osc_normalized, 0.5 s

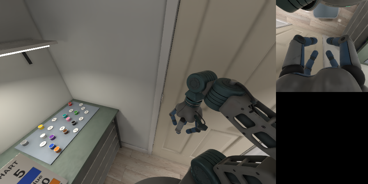R 324 -65 1132, 0 0 -100, 69 72 0, 47, tips 0 -33 158, 33 0 158, 0 33 158, -33 0 158. Base. Camera 28 161 1565, 81 -1 -59, -2 -100 0

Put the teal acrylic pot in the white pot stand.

[0.000, 0.000, 0.000, 0.000, 0.000, 0.000, 0.42, 0.000, 0.000, 0.000, 0.000, 0.000, 0.000, 0.000, 0.000, 0.000, 0.000, 0.000, 0.000, 0.612, 0.097, 0.514]
